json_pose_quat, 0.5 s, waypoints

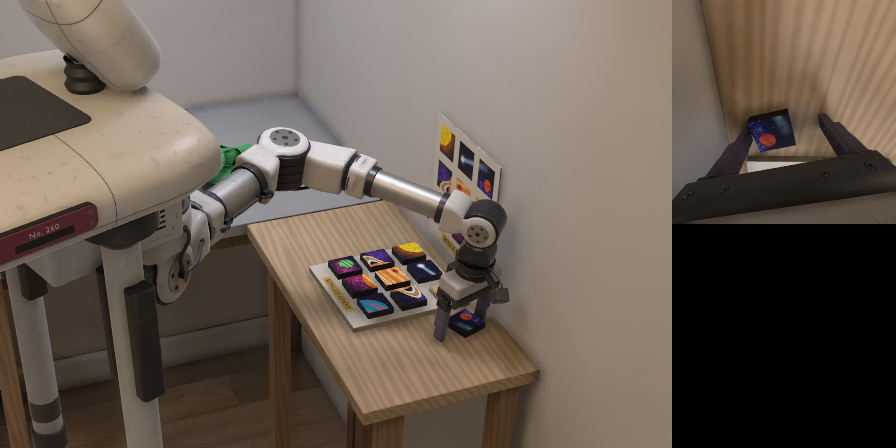R 766 -173 15, 1 13 -99, -100 6 0, 92. Camera -448 -1127 1126, 59 62 -51, 73 -68 2
{"arm": {"position": [0.766, -0.173, 0.015], "rotation": [0.048, -0.685, 0.725, 0.047], "gripper": 0.092}}

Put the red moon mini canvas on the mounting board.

{"arm": {"rotation": [0.049, -0.685, 0.725, 0.045], "gripper": 0.055}}
